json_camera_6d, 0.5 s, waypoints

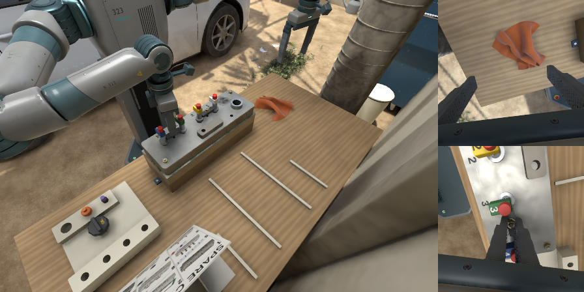R -156 -55 681, -1 61 79, 39 73 -56, 12. L 309 -383 860, -1 61 79, -83 43 -35, 128. Base. Camera 1482, 1 -61 -79
{"right": {"position": [-0.156, -0.055, 0.681], "rotation": [0.919, -0.304, 0.251, 0.394, 0.732, -0.556], "gripper": 0.012}, "left": {"position": [0.309, -0.383, 0.860], "rotation": [0.555, 0.663, -0.502, -0.832, 0.432, -0.348], "gripper": 0.128}, "base": [0.000, 0.000, 0.000]}

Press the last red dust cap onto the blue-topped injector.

{"right": {"position": [-0.156, -0.055, 0.680], "rotation": [0.966, -0.192, 0.171, 0.256, 0.769, -0.586], "gripper": 0.000}, "left": {"position": [0.308, -0.383, 0.860], "rotation": [0.555, 0.663, -0.502, -0.832, 0.432, -0.349], "gripper": 0.128}, "base": [0.000, 0.000, 0.000]}
